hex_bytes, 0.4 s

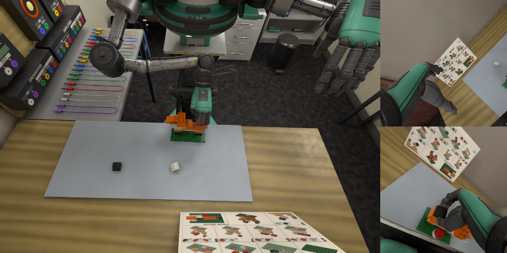R 74 603 415, 0 100 -2, -5 -2 -100, 26, tips 15 27 124, 24 68 125, 6 68 125, -10 43 56, -22 42 51. L 288 253 308, 0 100 0, 28 0 96, 96, tips 15 12 123, 21 -106 124, 4 -106 125, -13 -107 122, -28 -104 102. Base. Camera 739, 2 85 53, 100 -3 0

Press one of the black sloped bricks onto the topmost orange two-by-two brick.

7F37FB830800800800E2E7FE8407EA7FD7D97E87FB7E57F4800800800800800800800800800800800800000800800800800800800800800800800800800800800800800800800
